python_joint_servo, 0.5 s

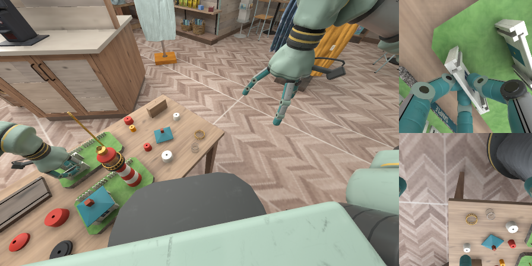R joints 114 57 -83 118 -117 136 91, 383 -280 1082, 0 0 -100, -23 97 0, 142, tips 0 -82 147, 71 41 147, -71 41 147. L joints 95 77 -114 106 -120 84 46, 404 469 806, 2 2 -100, 76 65 3, 0, tips 0 10 146, 5 -4 145, -5 -4 145. Torso joints 312. Base. Camera 99 -12 1340, 61 -10 -79, -17 -99 0
right.servo_j([1.982, 0.997, -1.455, 2.060, -2.036, 2.369, 1.587])
right.gripper.move(0.142)
right.move_thumb(0.000, -0.082, 0.147)
right.move_index(0.071, 0.041, 0.147)
right.move_middle(-0.071, 0.041, 0.147)
left.servo_j([1.658, 1.339, -1.986, 1.844, -2.100, 1.468, 0.802])
left.gripper.move(0.000)
left.move_thumb(0.000, 0.010, 0.146)
left.move_index(0.005, -0.004, 0.145)
left.move_middle(-0.005, -0.004, 0.145)
torso.move(0.312)
base.move(0.000, 0.000, 0.000)

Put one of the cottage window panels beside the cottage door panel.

left.servo_j([1.645, 1.334, -1.986, 1.836, -2.097, 1.453, 0.806])
left.move_thumb(0.000, 0.005, 0.143)
left.move_index(-0.002, 0.000, 0.141)
left.move_middle(0.001, 0.000, 0.140)
